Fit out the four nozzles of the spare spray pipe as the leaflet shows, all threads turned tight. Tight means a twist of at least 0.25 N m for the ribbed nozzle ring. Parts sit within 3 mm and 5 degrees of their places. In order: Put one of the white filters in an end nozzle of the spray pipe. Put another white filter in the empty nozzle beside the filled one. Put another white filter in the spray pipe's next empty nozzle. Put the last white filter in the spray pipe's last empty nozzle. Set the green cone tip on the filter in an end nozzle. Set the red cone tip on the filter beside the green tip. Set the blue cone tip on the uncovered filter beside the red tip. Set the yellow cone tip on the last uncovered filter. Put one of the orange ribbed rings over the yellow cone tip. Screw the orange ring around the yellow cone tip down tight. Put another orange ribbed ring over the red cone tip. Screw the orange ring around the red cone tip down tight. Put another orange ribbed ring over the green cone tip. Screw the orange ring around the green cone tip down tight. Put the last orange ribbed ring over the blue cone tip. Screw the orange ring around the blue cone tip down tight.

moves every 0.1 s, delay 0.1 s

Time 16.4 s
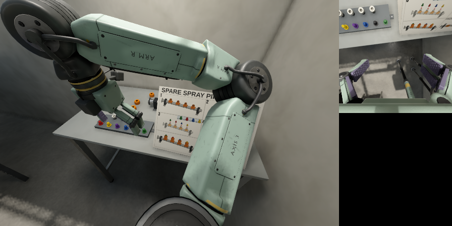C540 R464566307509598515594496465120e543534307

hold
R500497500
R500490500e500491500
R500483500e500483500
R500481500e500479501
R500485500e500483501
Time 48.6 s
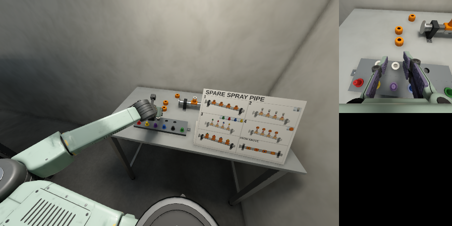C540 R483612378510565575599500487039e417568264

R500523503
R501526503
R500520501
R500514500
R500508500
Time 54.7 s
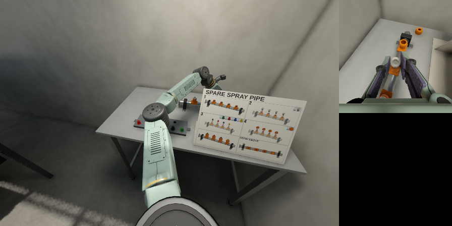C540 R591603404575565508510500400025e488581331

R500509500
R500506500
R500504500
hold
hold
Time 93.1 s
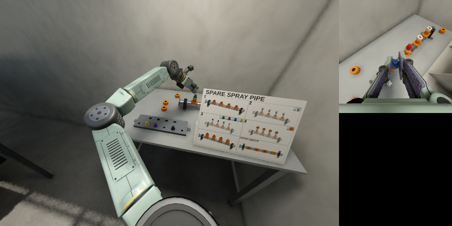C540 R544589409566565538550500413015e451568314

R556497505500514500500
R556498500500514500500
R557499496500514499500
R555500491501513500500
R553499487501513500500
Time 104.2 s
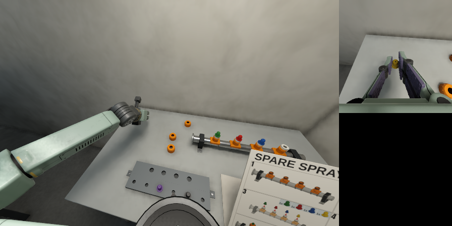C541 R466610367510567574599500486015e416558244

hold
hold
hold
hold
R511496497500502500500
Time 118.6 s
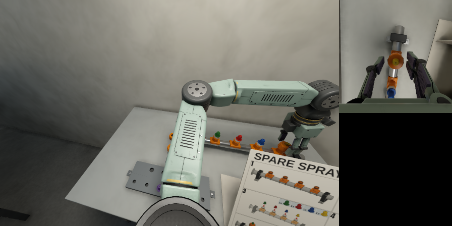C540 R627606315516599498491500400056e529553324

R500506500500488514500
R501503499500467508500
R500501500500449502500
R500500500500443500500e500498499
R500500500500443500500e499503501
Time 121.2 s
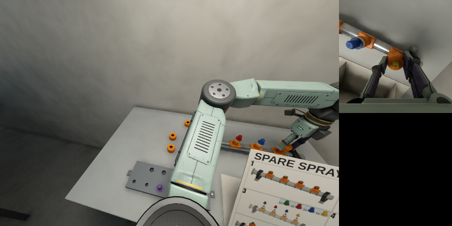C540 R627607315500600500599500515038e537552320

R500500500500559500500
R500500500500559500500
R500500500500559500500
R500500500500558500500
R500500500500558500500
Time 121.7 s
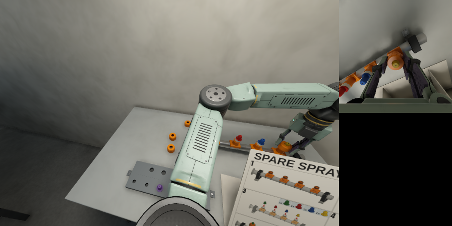C540 R627608315500600500564500423038e537557322

R500500500500557500500
R500500500500558500500
R500500500500558501500
R500500500500559501500
R500500500500558500500
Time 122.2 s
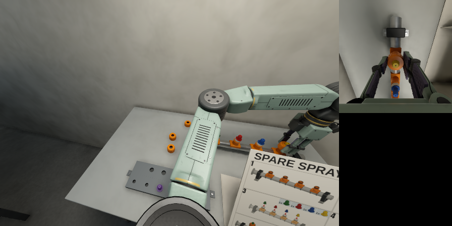C540 R627608315500600500468500405038e538561323

R500501500500559500500
R500501500500558500500
R500501500500558500500e503508501
R500501500500558500500e503502500
R500501501500558500500e500494499
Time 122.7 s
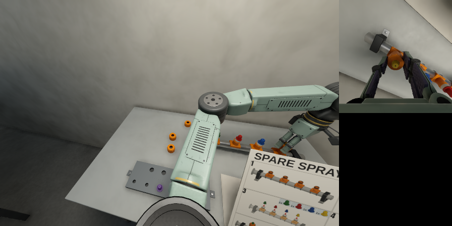C540 R627608315500600500402500478038e539564323

R500501501500558500500
R500501501500559500500
R500501501500558500500
R500501501500557500500
R500501501501558500500
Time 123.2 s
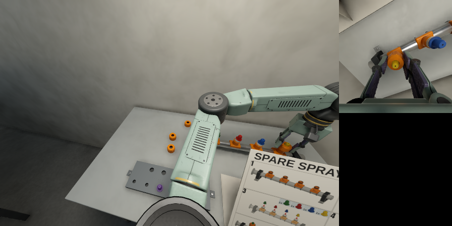C540 R627608315500600499431500572038e539564323

R500501501501545500500
R500501501500525500500
hold
hold
hold
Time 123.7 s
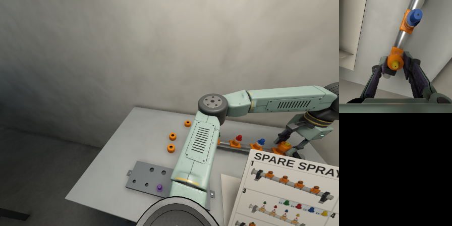C540 R627608315500600500486500599038e539566323

R501500500501499500518
hold
hold
hold
R499500500
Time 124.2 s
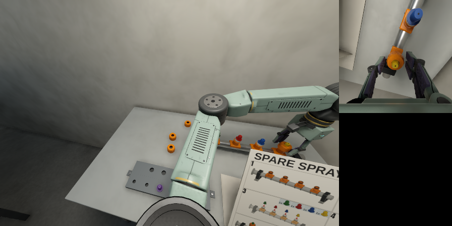C540 R627608315500600500486500599055e539566323

hold
R500500500500488500500
R501500500499466500500
R500500500499450500500
R500500500500444500500
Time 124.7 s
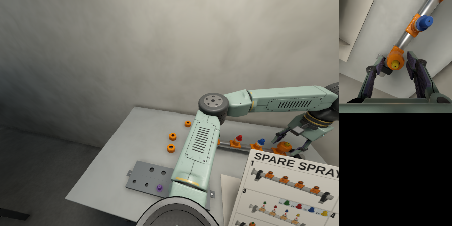C540 R627608315500600500457500590056e539565323

R500500500500442500500
R500500500500443500500
R500500500500443500500
R500500500500442500500
R500500500500442500500
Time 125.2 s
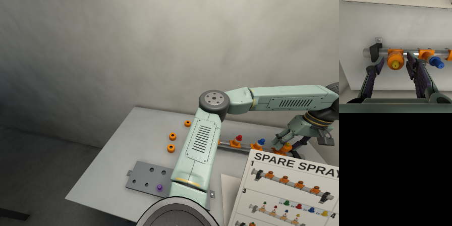C540 R627608315500600500401500511056e538562323

R500500500500443500500
R500500500500443500500
R500500500500443500500e497497500
R500500500500442500500
R500500500500443500500
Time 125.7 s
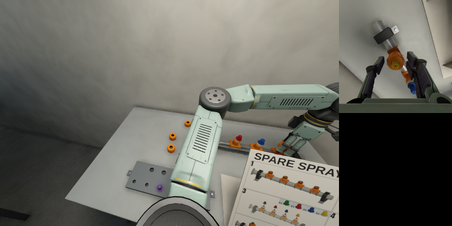C540 R627608315500600500439500421056e538559322

R500500500500443500500
R500500500500442500500
R500500500500442500500
R500500500501443500500
R500500500500443500500
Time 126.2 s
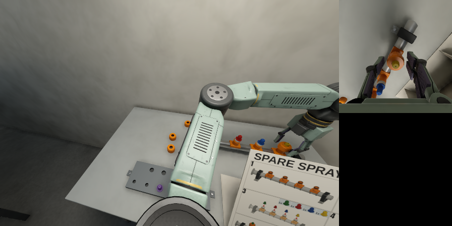C540 R627608315500600500535500406056e537555321

R500500500500443499500
R500499500500442500500
R500499500500443500500e500501500
R500500500500442500500
R500501500500442500500
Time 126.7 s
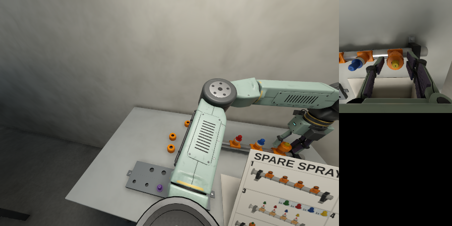C540 R627608315500600500598500481056e537551320

R500500500500455500500e500498499
R500499499500476500500
hold
hold
R500500500500500500477
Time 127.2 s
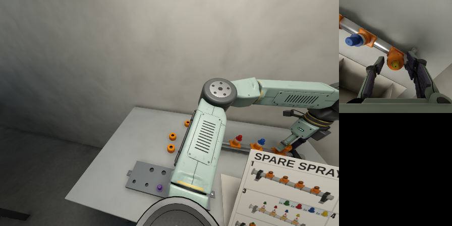C540 R627608315500600500595500532056e537550320

hold
hold
hold
hold
hold
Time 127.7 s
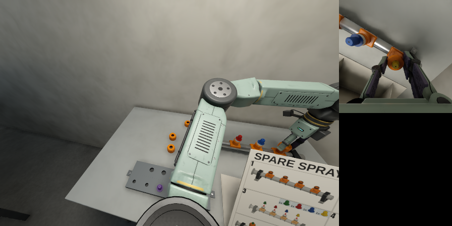C540 R627608315500600500595500532039e537551320

hold
hold
R500500500500513500490
R501500500500534500500
R501500500500551500500
R500500500500558500500
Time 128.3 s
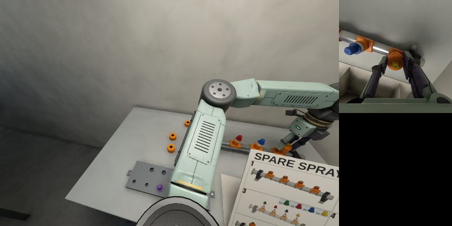C540 R627608315500600500600500502038e537552320

R500500500500558500500
R500500500500558500500
R500500500500558500500
R500500500500557500500
R500500500500558500500
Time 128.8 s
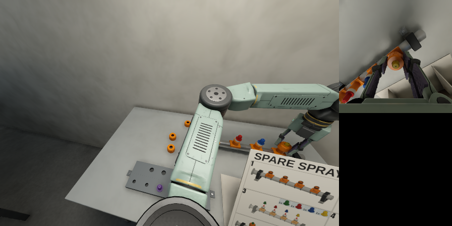C540 R627608315500600500553500415038e537556322

R500500500500558500500
R500500500500559500500
R500500500500557500500
R500500500500557501500
R500500500500558501500
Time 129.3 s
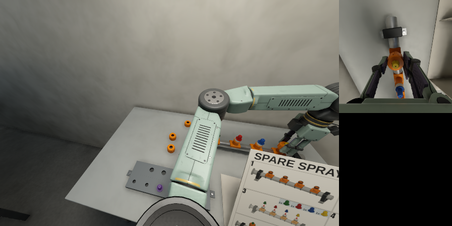C540 R627608315500600500447500415038e538561323

R500500500500558500500
R500500500500558500500
R500500501500558500500
R500500501500558500500
R500500501500559500500
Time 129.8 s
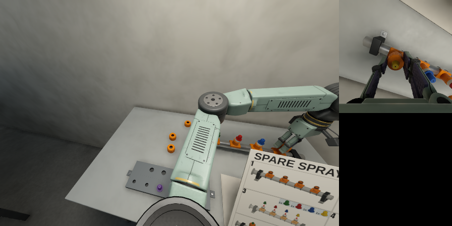C540 R627608315500600500400500492038e538564323

R500500501500558500500e501500500
R500500501500558500500e500495499
R500500501500558500500
R500500501500558500500
R500500501501558500500
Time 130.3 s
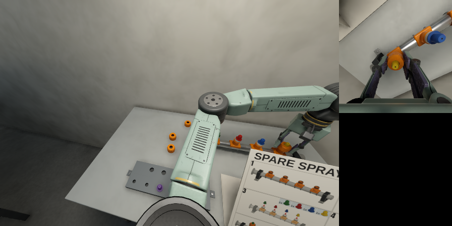C540 R627608315500600499442500581038e538564323

R500500501501545500500
R501500501500523500500
hold
hold
R501500501501500500500
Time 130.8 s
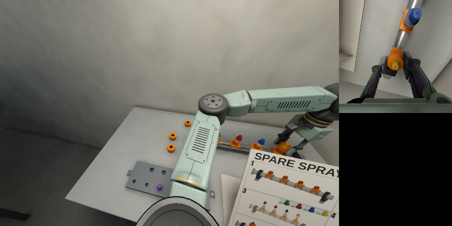C540 R627609315500600500489500599038e539566323

R501500501501500500518
hold
R500500500
hold
hold
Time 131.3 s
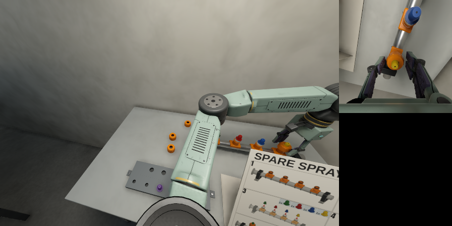C540 R627609315500600500489500599056e539565323

hold
R500500500500488500500
R500500500500466500500
R500500500500449500500
R500500500500443500500
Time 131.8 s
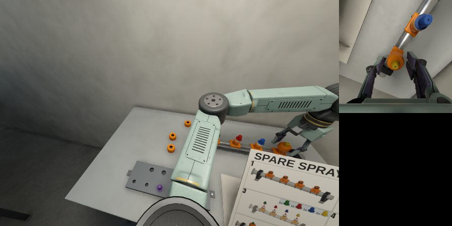C540 R627608315500600500459500591056e539565323

R500501500500443500500
R500500500500443499500
R500500500500442499500
R500500500500442500500
R500500500500443500500
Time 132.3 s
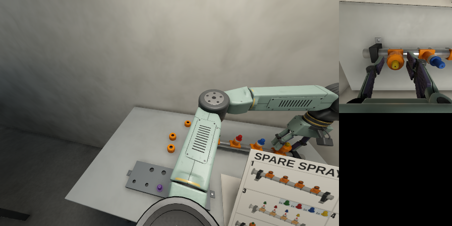C540 R627609315500600500401500513056e538562323

R501499500500443500500
R500500500500441500500
R500500500500441499500
R500500500500442499500
R499500500500443500500
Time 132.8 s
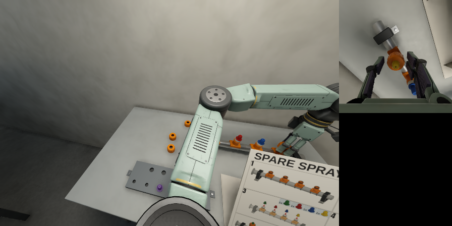C540 R627609315500600500437500422056e537558322

R500500500500443500500
R500500500500442500500
R500500500500442500500
R500500500500443500500
R500499500500443500500
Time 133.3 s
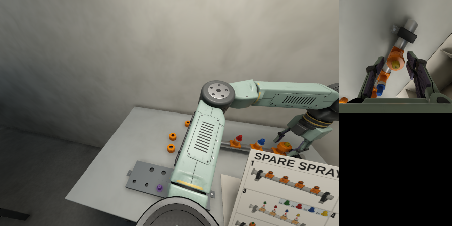C540 R627609315500600500534500406056e537553320

R500500500500442500500e499497499
R500500500500442499500e500503502
R500501500500442500500
R500500500500443500500e500500500
R500499500500441500500e501503501
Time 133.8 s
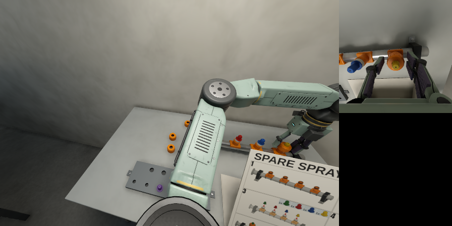C540 R627609315500600500598500480056e537551320

R500500500500454500500
R500500500500476500500
R500500500500493500500
hold
R500500500500500500477
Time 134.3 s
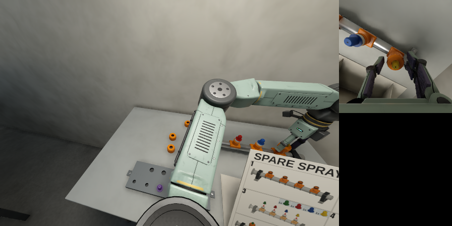C540 R627609315500600500595500531056e537551320

hold
hold
hold
hold
hold
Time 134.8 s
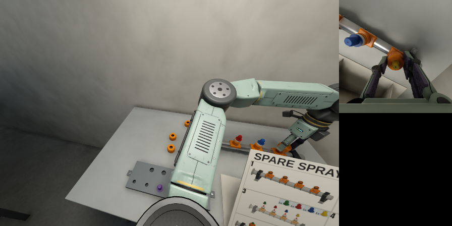C540 R627609315500600500595500531039e537551320

hold
hold
R500500500500513500490
R500500500500534500500
R500500500500551500500
R500500500500557500500
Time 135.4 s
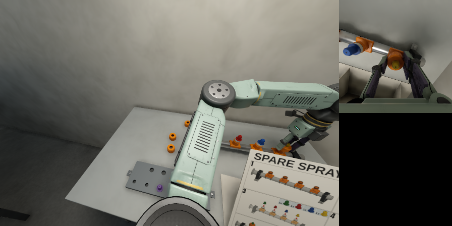C540 R627609315500600500600500501038e537552320

R500500500500558500500
R500500500500557500500
R500500500500557500500
R500500500500558500500
R500500500500559500500
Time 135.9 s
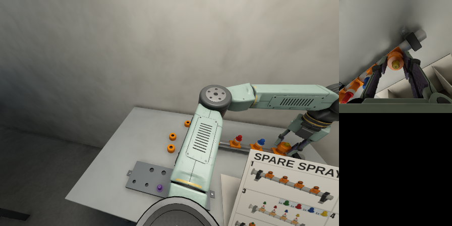C540 R627609315500600500554500416038e537557322

R500500500500559500500
R500500500500558500500
R500500500500557500500
R500500500500559500500
R500500500500559500500
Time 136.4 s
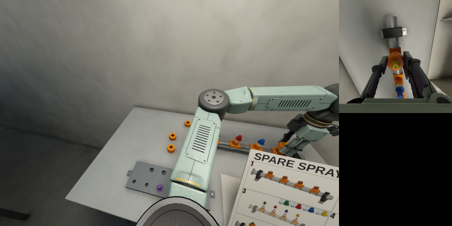C540 R627609315500600500456500410038e538561323

R500500500500558500500
R500500500500558500500
R500500500500557501500
R500501500500559501500
R500501500500558500500
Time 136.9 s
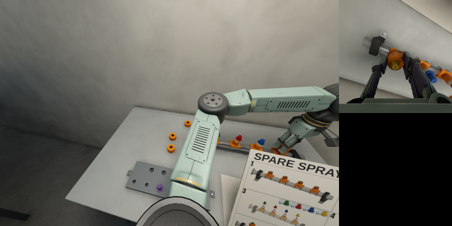C540 R627609315500600500400500492038e538564323

R500501500500558500500
R500501500500558500500e501496499
R500501500500559500500
R500501501500559500500
R500501501501559500500
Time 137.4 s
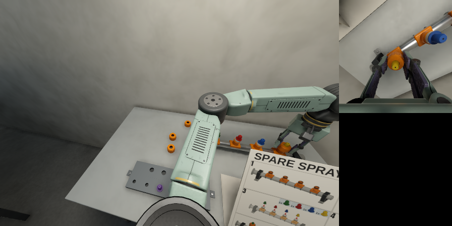C540 R627609315500600499441500581038e539564323

R500501501501546500500
R500500500500523500500
hold
hold
hold
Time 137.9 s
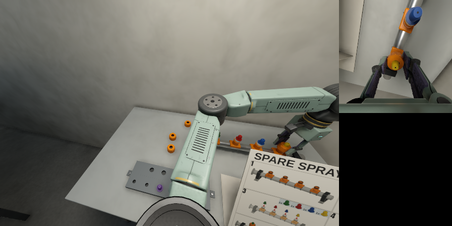C540 R627609315500600500489500599038e539566323

R500500501501500500518
hold
hold
hold
hold
hold
